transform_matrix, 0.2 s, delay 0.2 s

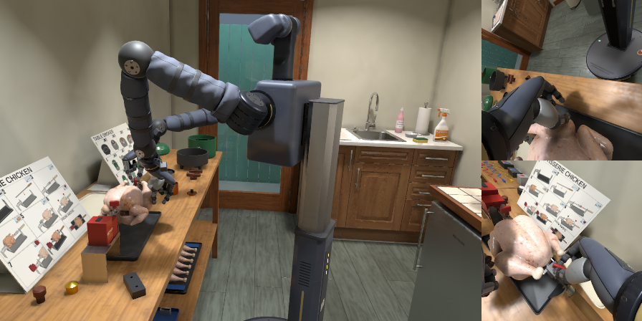R 544 209 174, -21 16 -97, 61 79 0, 0, tips 16 38 124, 16 56 125, 7 45 63, -10 43 56, -22 42 51. L 393 241 130, 22 15 -96, 28 94 21, 14, tips 13 -26 124, 15 -65 126, 6 -44 74, -10 -40 66, -21 -39 60. Base. Camera -395 1114 613, 45 -85 -27, -88 -48 4
right matrix: -0.763 0.613 -0.206 0.544 0.592 0.790 0.159 0.209 0.260 -0.001 -0.966 0.174; gripper: 0.000; thumb: 0.016 0.038 0.124; index: 0.016 0.056 0.125; middle: 0.007 0.045 0.063; ring: -0.010 0.043 0.056; little: -0.022 0.042 0.051
left matrix: -0.934 0.279 0.221 0.393 0.315 0.938 0.145 0.241 -0.167 0.205 -0.964 0.130; gripper: 0.014; thumb: 0.013 -0.026 0.124; index: 0.015 -0.065 0.126; middle: 0.006 -0.044 0.074; ring: -0.010 -0.040 0.066; little: -0.021 -0.039 0.060
base: 0.000 0.000 0.000

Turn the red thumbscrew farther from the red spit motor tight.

right matrix: -0.763 0.613 -0.206 0.545 0.592 0.790 0.159 0.210 0.260 0.000 -0.966 0.174; thumb: 0.016 0.050 0.120; index: 0.018 0.044 0.121
left matrix: -0.933 0.281 0.224 0.392 0.317 0.937 0.145 0.240 -0.169 0.207 -0.964 0.129; gripper: 0.016; thumb: 0.011 -0.024 0.125; index: 0.015 -0.066 0.126; ring: -0.010 -0.040 0.065
